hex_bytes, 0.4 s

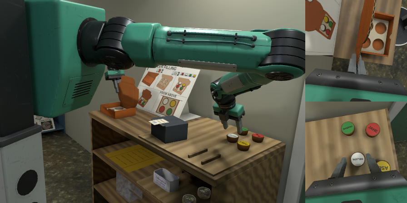R 340 348 990, 37 87 32, 66 0 -75, 55. L -194 310 1483, 25 91 -32, -78 -1 -62, 2. Base. Camera 1216, 1 24 97, 100 -3 0

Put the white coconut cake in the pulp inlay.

77F81692180C7F381A7F4800800800800800800F47800800800
